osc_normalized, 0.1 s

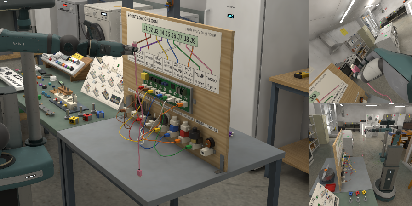R 193 516 610, -33 93 -18, 94 32 -4, 5, tips 16 33 124, 16 60 125, 7 45 62. Base. Camera 1777 -139 995, -85 40 -33, 43 90 -1

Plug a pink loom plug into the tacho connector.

[0.000, 0.000, 0.000, 0.000, 0.000, 0.000, 1.00, 0.000, 0.000, 0.000, 0.000, 0.000, 0.000, 0.000, 0.000, 0.000, -0.017, 0.000, -0.014]
